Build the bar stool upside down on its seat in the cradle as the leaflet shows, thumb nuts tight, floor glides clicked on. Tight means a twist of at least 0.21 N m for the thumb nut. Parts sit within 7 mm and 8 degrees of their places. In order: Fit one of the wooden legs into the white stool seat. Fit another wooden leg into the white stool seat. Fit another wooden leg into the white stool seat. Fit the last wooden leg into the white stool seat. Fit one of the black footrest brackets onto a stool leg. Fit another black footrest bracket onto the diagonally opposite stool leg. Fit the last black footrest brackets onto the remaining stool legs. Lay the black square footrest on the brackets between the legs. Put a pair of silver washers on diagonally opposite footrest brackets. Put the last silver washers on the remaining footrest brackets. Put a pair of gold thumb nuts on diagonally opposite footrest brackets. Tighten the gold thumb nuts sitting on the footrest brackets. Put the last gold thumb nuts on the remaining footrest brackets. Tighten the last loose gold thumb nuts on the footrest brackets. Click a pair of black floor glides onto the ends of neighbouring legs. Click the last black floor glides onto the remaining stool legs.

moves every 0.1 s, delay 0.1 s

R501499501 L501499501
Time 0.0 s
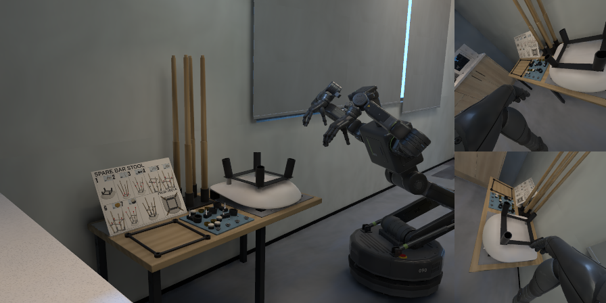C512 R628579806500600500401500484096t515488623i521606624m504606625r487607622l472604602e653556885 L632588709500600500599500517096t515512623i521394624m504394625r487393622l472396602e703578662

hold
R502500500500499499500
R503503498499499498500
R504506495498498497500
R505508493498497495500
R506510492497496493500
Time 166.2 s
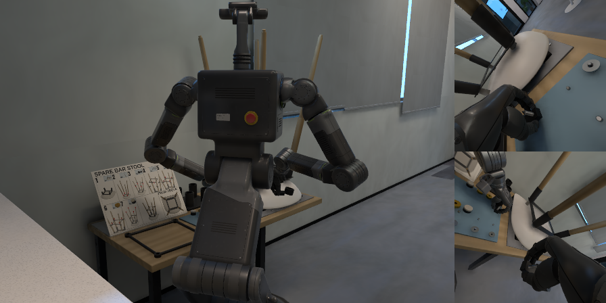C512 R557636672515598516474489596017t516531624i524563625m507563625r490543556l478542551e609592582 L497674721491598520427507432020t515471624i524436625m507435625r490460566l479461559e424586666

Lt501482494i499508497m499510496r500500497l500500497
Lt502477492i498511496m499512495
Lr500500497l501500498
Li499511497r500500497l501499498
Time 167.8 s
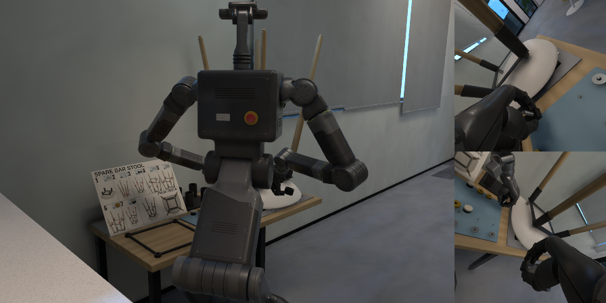C512 R557636672515598516474489596017t516531624i524563625m507563625r490543556l478542551e609592582 L497658721491598520427508432017t515469624i524438625m506437625r490458556l478458551e417579670

L506448518500499500500
L507447523501498500500
L507448524
L507447525501499501500
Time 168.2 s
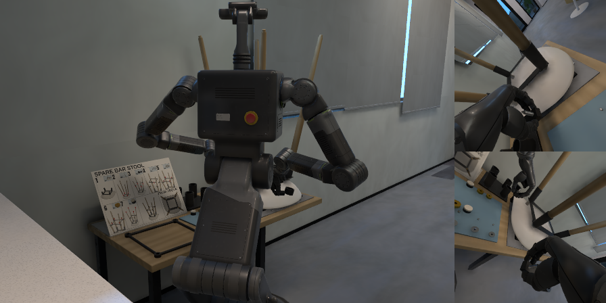C512 R557636672515598516474489596017t516531624i524563625m506563625r490543556l478542551e609592582 L499637728491597521428508431017t515469624i524438625m506437625r490458556l478458551e414571677

L507447524501499500500
L507447523501498500500e503480520
L506446523501498500500
L505447522501499500500
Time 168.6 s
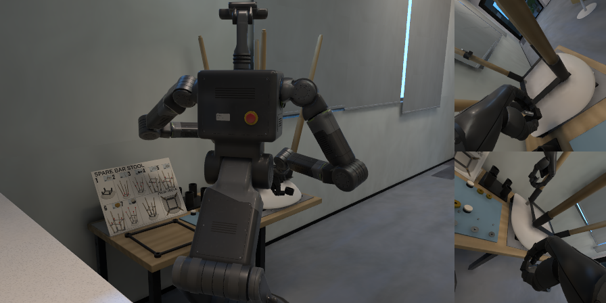C512 R557636672515598516474489596017t516531624i524563625m506563625r490543556l478542551e609592582 L502616738491597522429509430017t515469624i524438625m506437625r490458556l478458551e415563685

L505446522501499500500
L505446521502499500500
L505446521
L504445521501499500500
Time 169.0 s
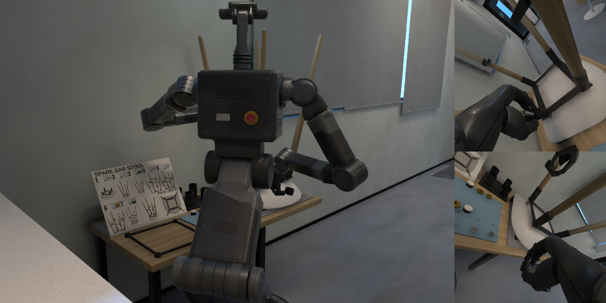C512 R557636672515598516474489596017t516531624i524563625m506563625r490543556l478542551e609592582 L504594746491597524430510429017t515469624i524438625m506437625r490458556l478458551e417556692

L504445520501498500500e511477518
L503445519
L502446519501499500500
L502452517501499500500
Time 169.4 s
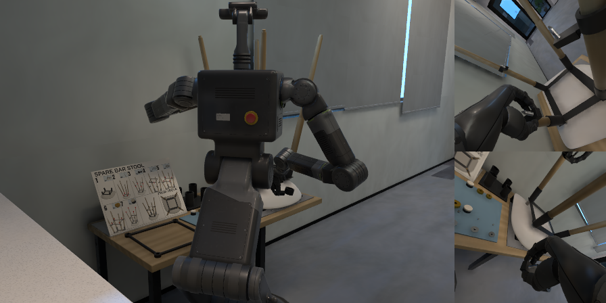C512 R557636672515598516474489596017t516531624i524563625m506563625r490543556l478542551e609592582 L505572755490596525432511428017t515469624i524438625m506437625r490458556l478458551e422547699

L502461514
L501477507501500500500
L501490503
hold
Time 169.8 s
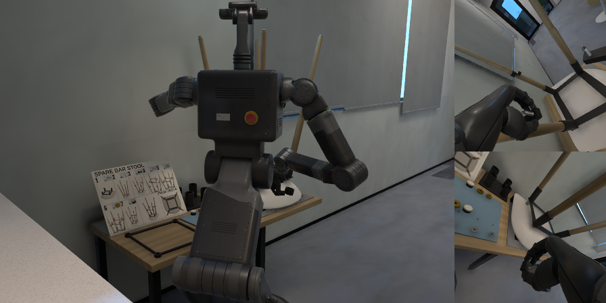C512 R557636672515598516474489596017t516531624i524563625m506563625r490543556l478542551e609592582 L506557761490596526432512428017t515469624i524438625m506437625r490458556l478458551e426541703

hold
hold
R500497500e497499497 L500497499
R500490500e490495492 L500490499e503498499
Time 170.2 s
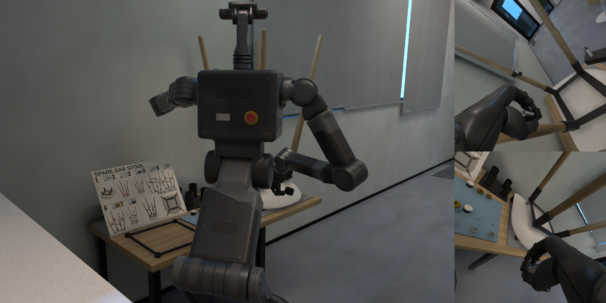C512 R557636672515598516474489596017t516531624i524563625m506563625r490543556l478542551e609592582 L506556761490596526432513428017t515469624i524438625m506437625r490458556l478458551e426541703

R500482500e485488488 L500481499e506495497
R501475500t500523492i498489496m500489496e484482488 L501474499e508490497
R501471500e485480489 L501470499e508485498
R500471499e487480491 L501472500e507484498
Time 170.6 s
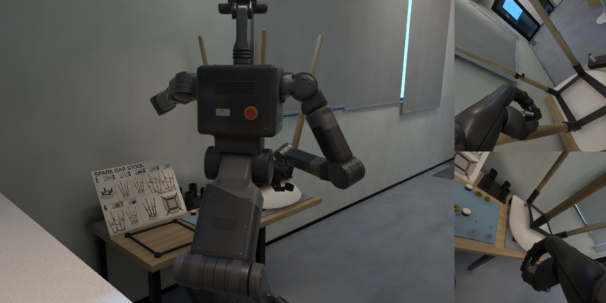C512 R557630672515598516474489596017t515531624i524563625m506563626r490543556l478542551e604588578 L506550761490596526432513428017t515469624i524438625m506437625r490458556l478458551e428538703

R500473499e488480493 L501475500e506484498
R500477500e489480493 L500477500t503478492i498511496r500499500e505485498
R500479500e488480493 L500479500e505486498
R500484499e488480492 L501483500e504488497
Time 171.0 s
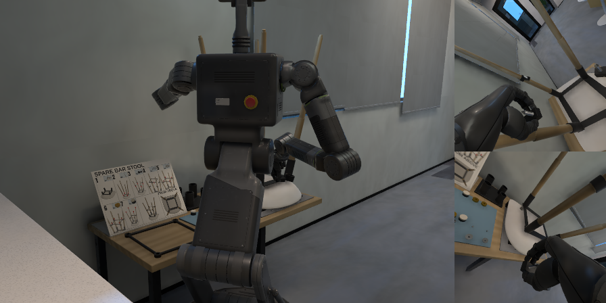C512 R557619672515598516474489596017t514531624i523562625m506563626r490543556l478542551e599580575 L506539761490596526432513428017t515469624i524438625m506437625r490458556l478458551e431532702

R501491499e488487493 L501491500e504496497
Re492496496
hold
R500498500
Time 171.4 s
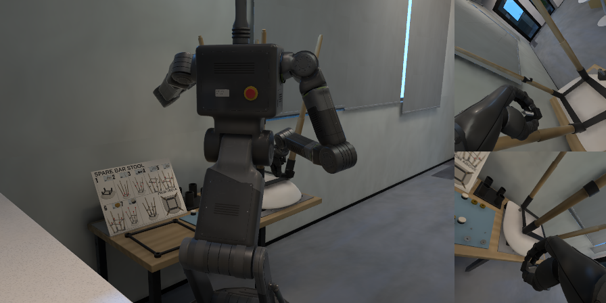C512 R557615672515598516474489596017t514531624i523562625m506563626r490543556l478542551e595574572 L506536761490596526432513428017t516469624i524438625m506437625r490458556l478458551e433529701

hold
Rt503523492m499488495
L500493501
L499480506
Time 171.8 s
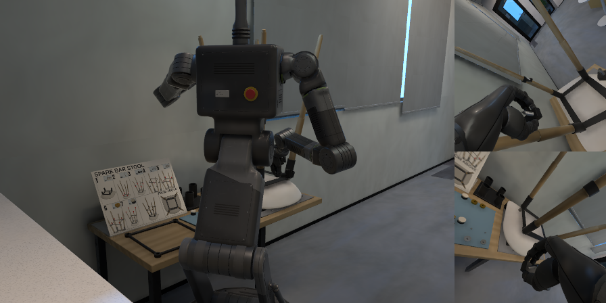C512 R557615672515598516474489596017t514531624i523563625m506563626r490543556l478542551e594575573 L506535761490596526432513428017t516469624i524438625m506437625r490458556l478458551e433529701

L499466511501499499500
L500454516
L500447518501499500500
L501444518501499500500
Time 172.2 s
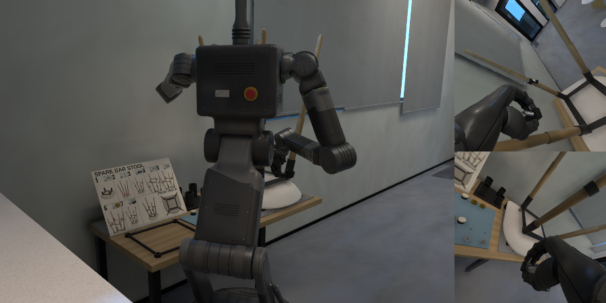C512 R557615672515598516474489596017t515531624i523563625m505563626r490543556l478542551e594575573 L505524765491596526433514427017t516469624i524438625m506437625r490458556l478458551e436523705

L501445518502499500500
L502446518502499500500
L501444518502499499500
L500443516502499499500
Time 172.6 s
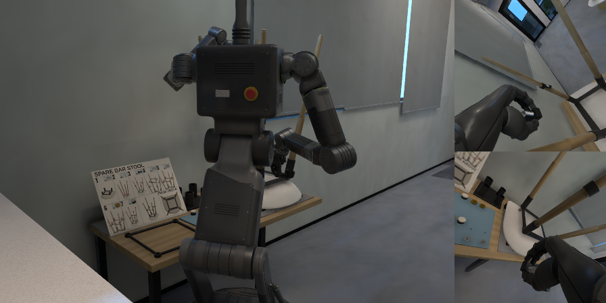C512 R557615672515598516474489596017t515531624i523563625m505563626r490543556l478542551e594575573 L506502773491596528434515426017t516469624i524438625m506437625r490458556l478458551e445509710

L496444515
L490444513502498500500t501478492
L484446510502497499500
L477447507502497499500
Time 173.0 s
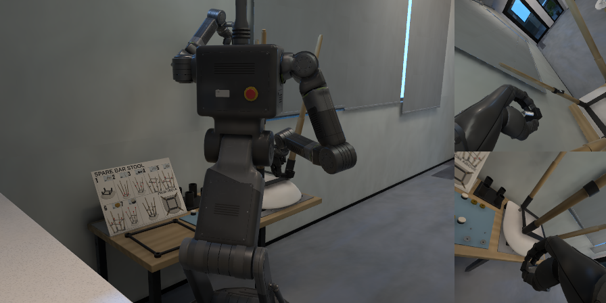C512 R557615672515598516474489596017t515531624i523563625m505563626r490543556l478542551e594575573 L504480780491595529435516426017t516469624i524438625m506437625r490458556l478458551e453492711

L472450504501497499500
L466452502500497499500
L466458501500497499500
L468467500500497499500
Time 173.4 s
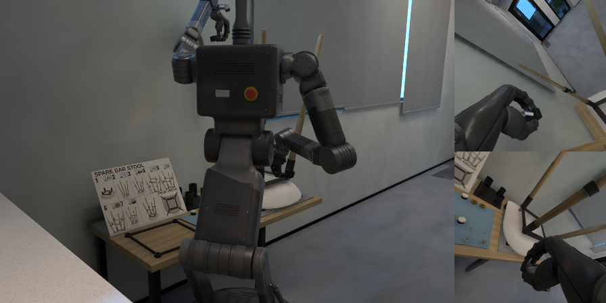C512 R557615672515598516474489596017t515531624i523563625m505563626r490543556l478542551e594575573 L493460782492595529439518423016t515469624i524438625m506437625r490458556l478458551e455475708

L476478500501497499500
L487489500
L496496500
hold
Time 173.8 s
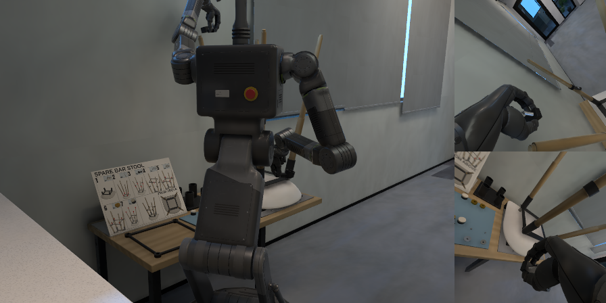C512 R557615672515598516474489596017t515531624i523563625m505563626r490543556l478542551e594575573 L483450783492596529442519421016t515469624i524438625m506437625r490458556l478458551e454466704

hold
hold
hold
hold
